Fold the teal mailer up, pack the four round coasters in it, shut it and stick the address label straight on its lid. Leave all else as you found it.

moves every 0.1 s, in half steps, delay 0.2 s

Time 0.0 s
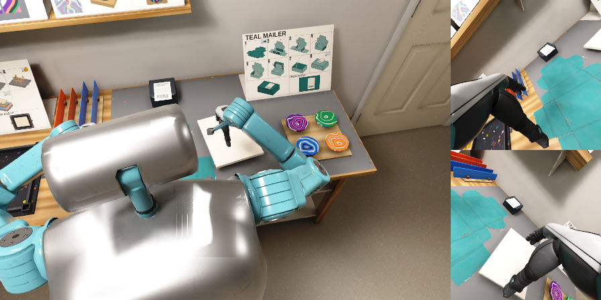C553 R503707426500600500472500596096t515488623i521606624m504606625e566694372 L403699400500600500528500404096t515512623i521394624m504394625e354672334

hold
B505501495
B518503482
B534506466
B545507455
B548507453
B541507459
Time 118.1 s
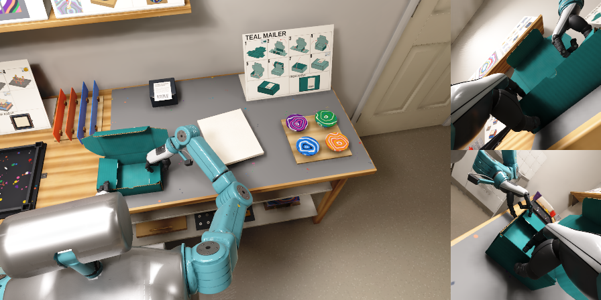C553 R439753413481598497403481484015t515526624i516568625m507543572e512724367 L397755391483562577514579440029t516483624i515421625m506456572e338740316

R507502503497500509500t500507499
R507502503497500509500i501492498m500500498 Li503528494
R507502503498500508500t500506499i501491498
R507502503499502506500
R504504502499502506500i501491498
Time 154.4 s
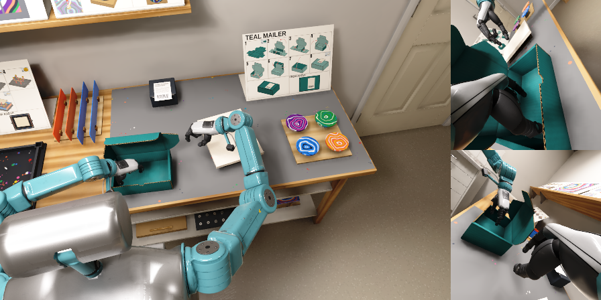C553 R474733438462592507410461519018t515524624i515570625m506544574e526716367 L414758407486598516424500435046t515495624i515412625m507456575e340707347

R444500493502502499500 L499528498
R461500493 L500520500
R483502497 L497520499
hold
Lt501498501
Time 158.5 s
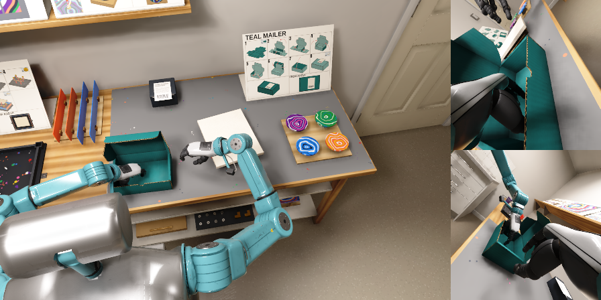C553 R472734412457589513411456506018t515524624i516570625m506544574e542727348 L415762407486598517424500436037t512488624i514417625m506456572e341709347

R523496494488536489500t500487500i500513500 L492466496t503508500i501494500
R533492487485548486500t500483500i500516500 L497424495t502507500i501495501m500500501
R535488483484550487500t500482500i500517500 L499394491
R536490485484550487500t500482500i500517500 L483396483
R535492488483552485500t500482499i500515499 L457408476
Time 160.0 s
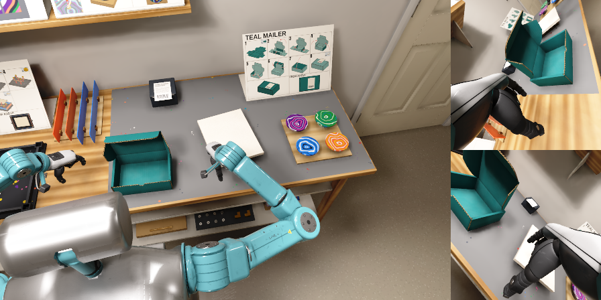C553 R496728404499600501466499594071t515488623i515604624m506544574e557711342 L364728397491599508448502415049t516497625i515410626m506456574e309690316

R498500501500500500500 L375482494495466493500e481486445
L376482496495466493500e487490456
L376484496496466491500e491492465
L377486495494466492500e493494473
L412488495497476495500e496494483
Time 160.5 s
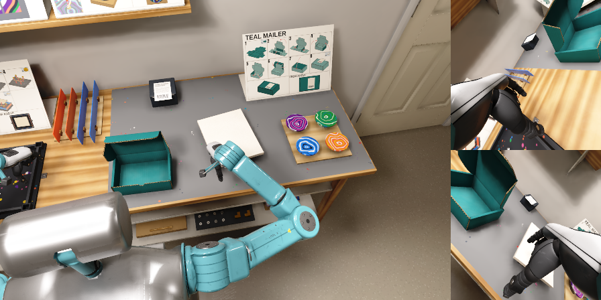C553 R495728404500600500467500594071t515488623i515604624m506544574e557711342 L332724395497600502476501403049t516497625i515410626m506456574e304687303

L462494497
hold
L501500502
hold
hold
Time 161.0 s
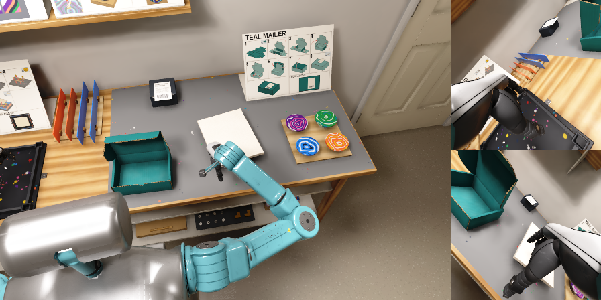C553 R495728404500600500467500594071t515488623i515604624m506544574e557711342 L317722394500600500490500401049t516497625i515410626m506456574e304686300

hold
R502502499 L502500499
R501502497
L502500499
hold
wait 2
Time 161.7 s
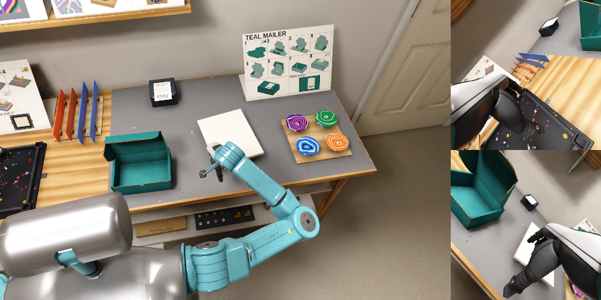C553 R496728404500600500467500594071t515488623i515604624m506544574e557711342 L317722394500600500490500401049t516497625i515410626m506456574e304686300

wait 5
Lt500501500i500498500m500500504
Lt500506500i502493500m499497520
Lt500511499i504488499m498475542
Lt500513499i505488499m498451545
Li504492498m499443529
Lt500505499m500462510
Lm500481500
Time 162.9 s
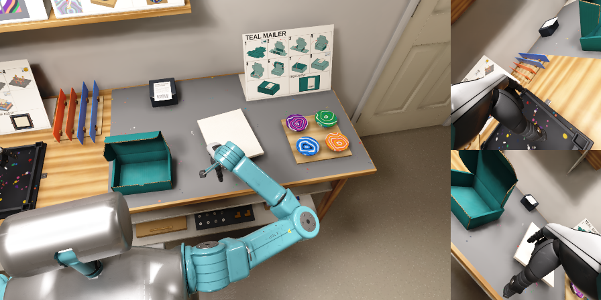C553 R496728404500600500467500594071t515488623i515604624m506544574e557711342 L317722394500600500490500401085t515509624i520396625m504423622e304686300

hold
hold
hold
hold
hold
hold
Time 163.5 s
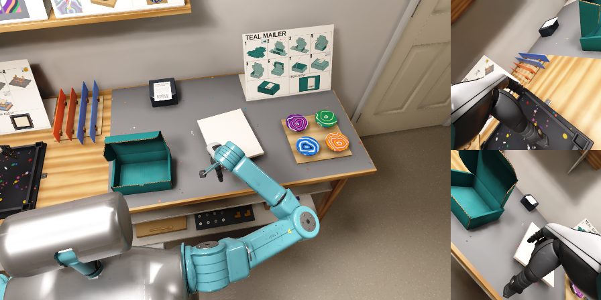C553 R496728404500600500467500594071t515488623i515604624m506544574e557711342 L317722394500600500490500401096t515512623i521398626m504394625e304686300

Ri501502499m500499503
Ri503502500m499503520
Ri505502500m498525543
Ri505503500m498550545
Rm499557529
Rm500535508
Rm500519500
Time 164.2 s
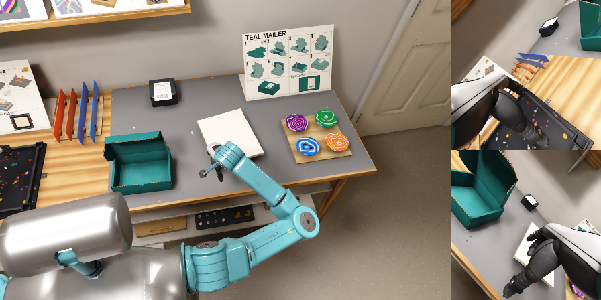C553 R496728404500600500467500594096t515488623i521605625m504595626e557711342 L317722394500600500490500401096t515512623i521398626m504394625e304686300

hold
hold
hold
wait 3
B502495501
B505485502
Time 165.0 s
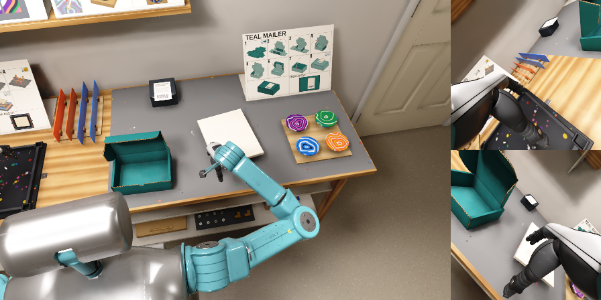C553 R496728404500600500467500594096t515488623i521604625m504606626e557711342 L317722394500600500490500401096t515512623i521398626m504394625e304686300

B509473504
B513462505
B516453506
B518446507
B520441508
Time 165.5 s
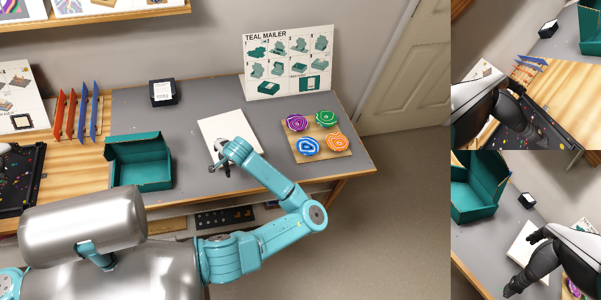C553 R508728412500600500466500594096t515488623i521604625m504606626e571711351 L330722400500600500491500400096t515512623i521398626m504394625e318686306

B521440509
B520441509
B519445508
B517452506
B514460505
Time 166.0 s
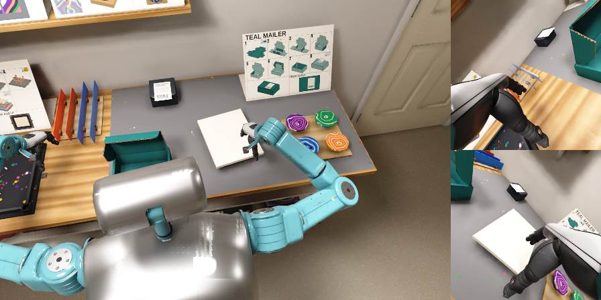C553 R534728431500600500463500593096t515488623i521604625m504606626e598711372 L356722413500600500494500400096t515512623i521398626m504394625e347686319

B510470504
B506482503
B502493501
hold
hold
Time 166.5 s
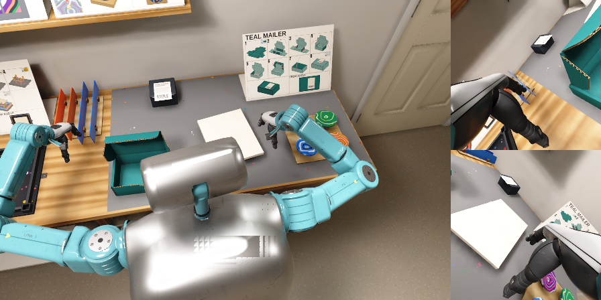C553 R545729439500600500461500592096t515488623i521604625m504606626e610711381 L368722419500600500496500400096t515512623i521398626m504394625e359686325

hold
hold
hold
hold
hold
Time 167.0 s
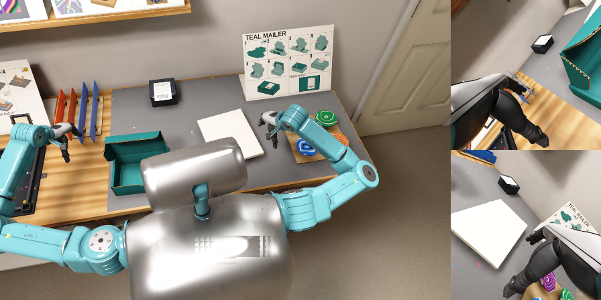C553 R544728439500600500461500592096t515488623i521604625m504606626e610711381 L367722419500600500496500400096t515512623i521398625m504394625e359686324

hold
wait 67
R528506505500526500500
R555512509500552500500
R567514509500566500500
R566512511500566500500
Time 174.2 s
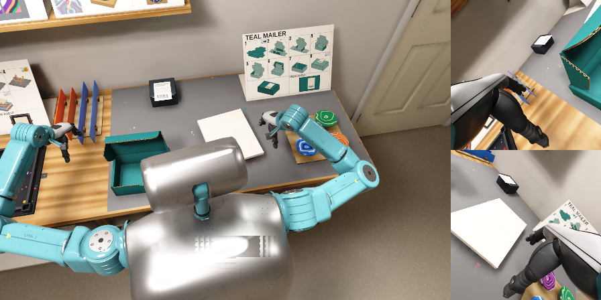C553 R548729440500600500473500596096t515488623i521604625m504606626e612710379 L367722419500600500496500400096t515512623i521396625m504394625e359686325

R567512512500566500500
R568514511499566498500
R568514511499564498500
R566514511499564498500
R566514511500564500500e499494506
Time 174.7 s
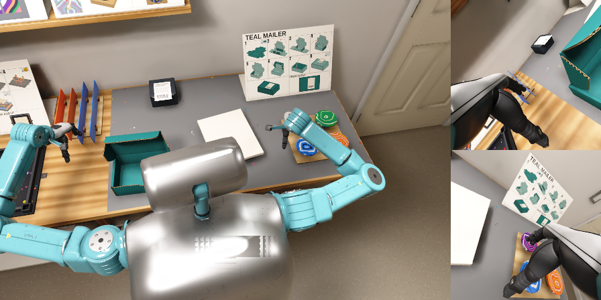C553 R566733443499600500532500595096t515488623i521604625m504606626e613710377 L367722419500600500496500400096t515512623i521396625m504394625e359686325

R568518511502562499500e505480504
R577532513501550497500e516470491
R577546513499536498500e521476481
R551544506500518500500
R518534502500506500500
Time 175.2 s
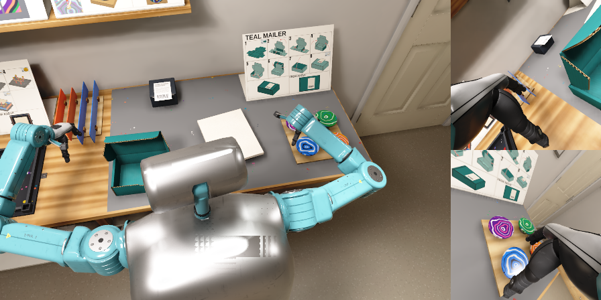C553 R587740446500600500577500564096t515488623i521604625m504606626e615705376 L367722419500600500496500400096t515512623i521396625m504394625e359686325

R502522499
R498512501
R500504500
hold
hold
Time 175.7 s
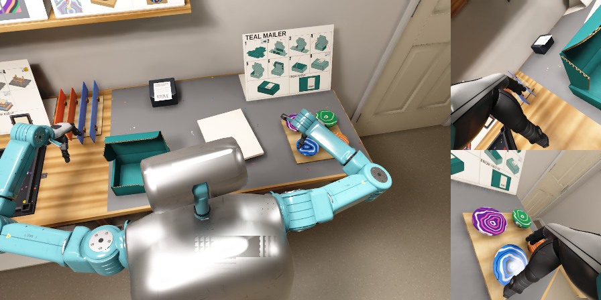C553 R589746446500600500578500562096t515488623i521604625m504606626e616706374 L367722419500600500496500400096t515512623i521396625m504394625e359686325

hold
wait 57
R501518502
R504534502
R503536501
R502528499
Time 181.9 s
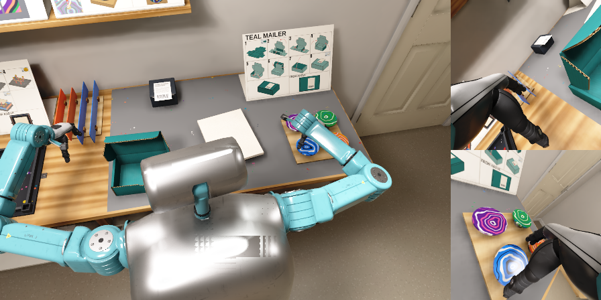C553 R589748446500600500578500562096t515488623i521604625m504606626e616707374 L367722419500600500496500400096t515512623i521396625m504394625e359686325

R500522500
R500522500
hold
hold
R500500500
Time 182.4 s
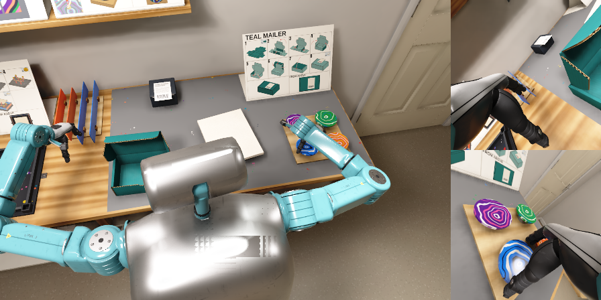C553 R590755446500600500578500562096t515488623i521604625m504606626e615709373 L367722419500600500496500400096t515512623i521396625m504394625e359686325

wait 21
Rt500508502i500496501m500496500
Rt500509502i500490501m500491500
Rt500508501i500491500m500489500
Rt500511502i500498500m500499500
Rt501527503i500489503m500498501
Rt502543501i499478504m500492501
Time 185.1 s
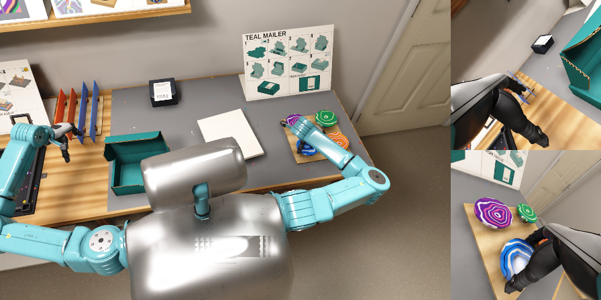C553 R590755446500600500578500562090t515492624i521598625m504598625e615709373 L367722419500600500496500400096t515512623i521396625m504394625e359686325

R500498500i499473504m500487501
R500490500t502539498i499470503m500485500
R497474499
R491446497502496499500
R470430489500488500500t502541498m501487500
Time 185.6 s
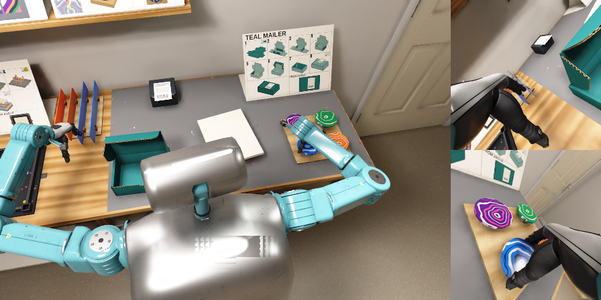C553 R589752446500600500578500562088t515497625i522600626m504600626e616708373 L367722419500600500496500400096t515512623i521396625m504394625e359686325

R433438473500474500500
R399454460500462500500
R384464456500458500500
R380470456498456501500e470512540
R377480456498456501500e469494550
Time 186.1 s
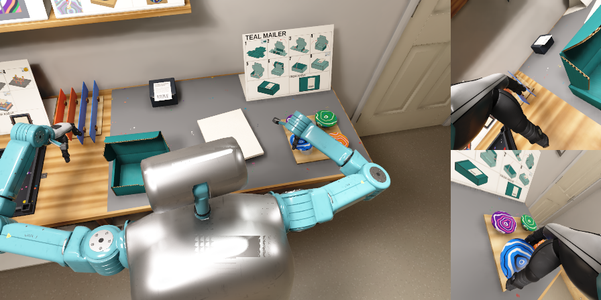C553 R571738439500600501561499579088t515497625i522599626m504600626e613709377 L367722419500600500496500400096t515512623i521396625m504394625e359686325

R375488460498456501500e460486559
R370496470498456501500e448488570
R367498480498456501500e436484576
R365500477498458501500e425476578
R364498465498458501500e420464575
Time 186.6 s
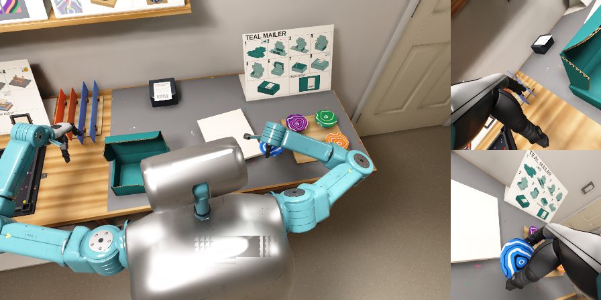C553 R541735431500600500529500596088t515497625i522599626m504600626e601706394 L367722419500600500496500400096t515512623i521396625m504394625e359686325

R366498454501456502500e414454569
R372498445501456502500e411446561
R381500436498458501500e406460550
R387498432498458501500e402466541
R392498431498458501500e403474533
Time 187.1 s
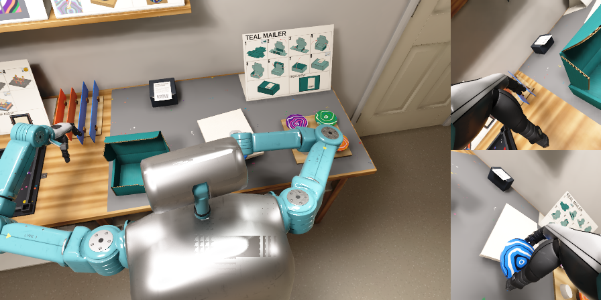C553 R507735420501600501491499600088t515497625i522599626m504600626e577695411 L367722419500600500496500400096t515512623i521396625m504394625e359686325

R394498435498458501500e401486522
R388498444498458501500e400498513
R383498454498458501500e401500505
R380500471499462503500e408498498
R384502487499468503500t503540498i497472502e418498494
